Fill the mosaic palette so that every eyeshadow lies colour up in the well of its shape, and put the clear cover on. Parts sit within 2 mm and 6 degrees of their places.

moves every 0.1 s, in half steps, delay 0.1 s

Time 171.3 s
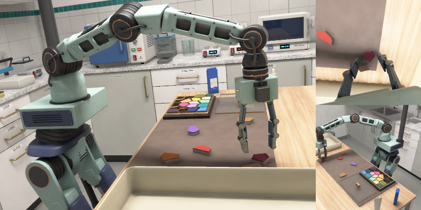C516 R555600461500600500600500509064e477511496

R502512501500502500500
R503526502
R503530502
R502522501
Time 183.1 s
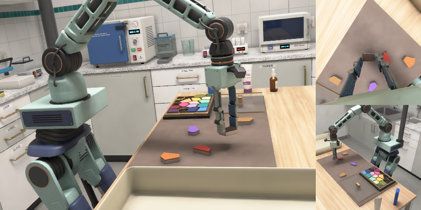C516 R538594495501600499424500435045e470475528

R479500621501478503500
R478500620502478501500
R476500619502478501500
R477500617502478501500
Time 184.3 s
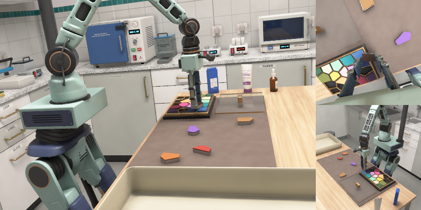C516 R524594573500600500465500407045e460465559

R480500617500480500500
R476500619501478498500
R476500619503478499500
R478502620502478501500
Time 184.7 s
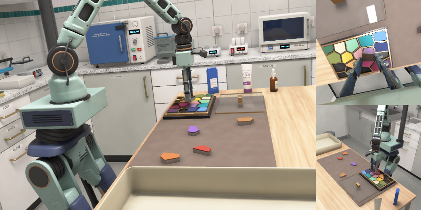C516 R519594598500600500480500402045e460466569

R479504618502478501500
R479508610502480501500
R481510592501484498500
R486510569501488498500
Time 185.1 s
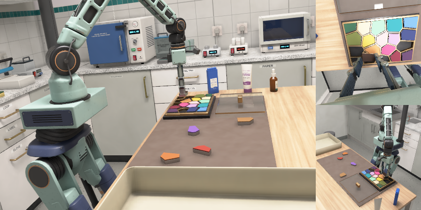C516 R514595622499600500495500400045e461471579

R490510550502490501500
R496508530502494501500
R499504513
R499500506
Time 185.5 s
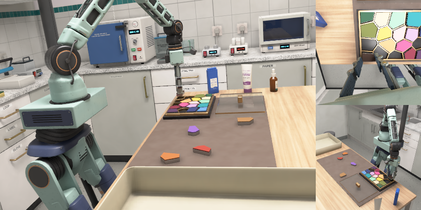C516 R512597632499600500501500400045e462474583

R499500502
hold
hold
R498510499
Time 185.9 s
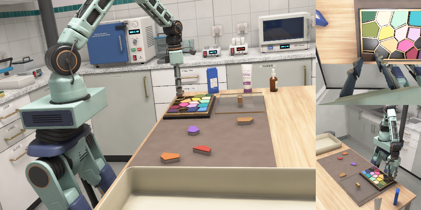C516 R512597632499600501501501400045e462474583

R498522499
R498524499
R500518500
R500512500
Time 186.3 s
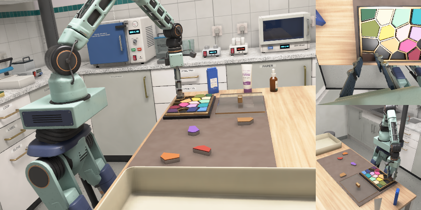C516 R512601632499600501501501400045e463476584

R498508499498498499507
hold
R500498500500500500500
hold
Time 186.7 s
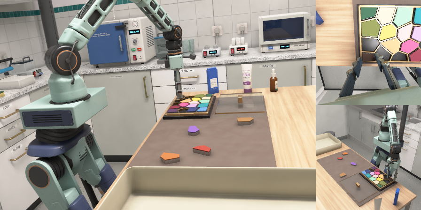C516 R512603632500600500502500400052e463476585

hold
hold
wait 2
R500490500
R499478497
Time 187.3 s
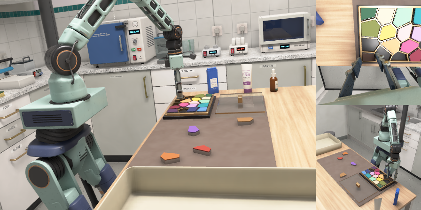C516 R512602632500600500501500400052e463475585

R498474485500496500500
R497478467500492500523
R495484440500488500500
R490490414500482500500
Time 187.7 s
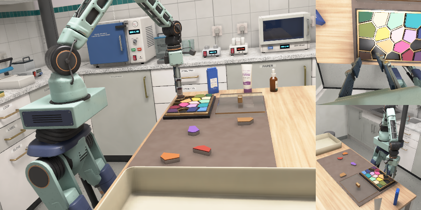C516 R511597625500600500507500400063e460471579

R487494391499476502500
R487496377499474502500
R485500371499474502500
R484500373500472500500
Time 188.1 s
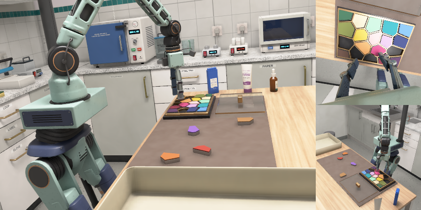C516 R508596600500600501525501403075e457463565

R485500371497472501500
R485500371497472501500
R487502372497472501500
R487500372497472501500
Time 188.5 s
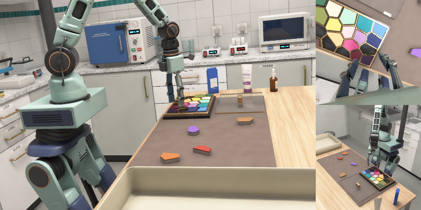C516 R505596572500600501545501411075e452459551

R484500373497472501500
R484500373499474502500
R485500371499474502500
R486500369498472499500
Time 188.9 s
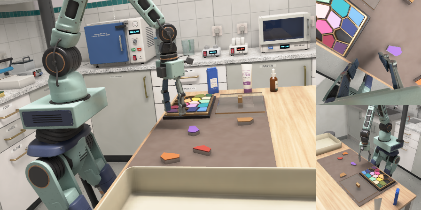C516 R502596544499600501562501421075e447457539

R486500374498472499500
R485500371497472501500
R486500374497472501500
R486500374497472501500e485510441
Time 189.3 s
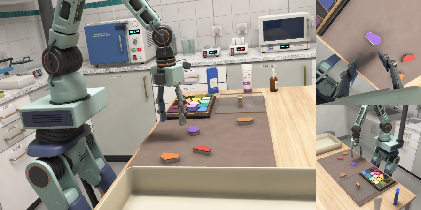C516 R499596517500600501577501436075e444458527

R484502373497472501500
R484506373497472501500
R486508386498476499500
R488510401498480499500
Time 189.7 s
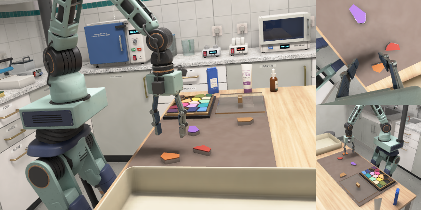C516 R496597491500600501588500453075e441462513

R492512425497484501500
R495514447497488501500
R497510470498492499500
R498506485
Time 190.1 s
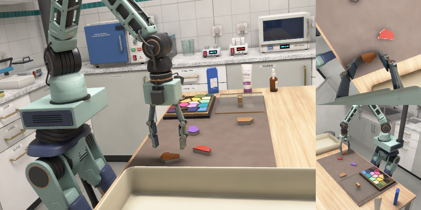C516 R494600478500600500592500462075e441465506

hold
hold
hold
hold
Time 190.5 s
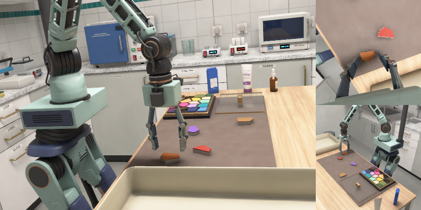C516 R494600477500600500592500462075e441465506

R500512500
R500524500500502500500
R500528500
R501522498
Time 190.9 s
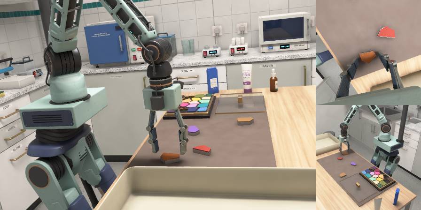C516 R494604477500600500592500461075e443467504

R500514500
R502508501500500500481
hold
hold
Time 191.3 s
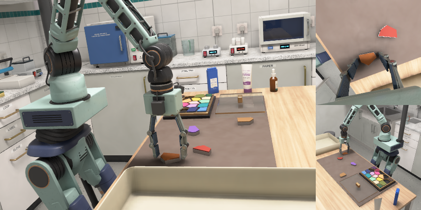C516 R494606477500600500592500461067e444468503

R500498500
hold
hold
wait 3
R500480500
